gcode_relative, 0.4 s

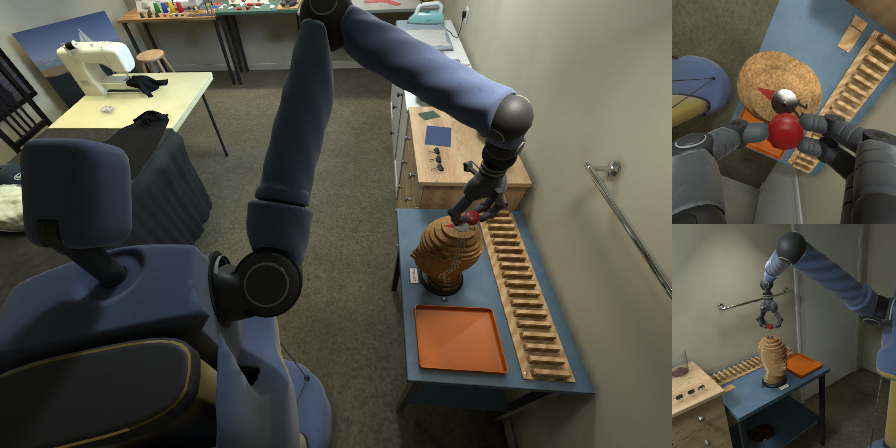R 219 -803 357, 0 0 -100, 14 -99 0, 33, tips 0 -28 158, 15 27 160, -15 26 159. Base. Camera -281 -339 1060, 63 -9 -77, -20 -98 -5

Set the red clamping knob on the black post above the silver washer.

G91 G1 X18.2 Y3.9 Z-22.1 A0.0 B0.0 C0.0 S17.8
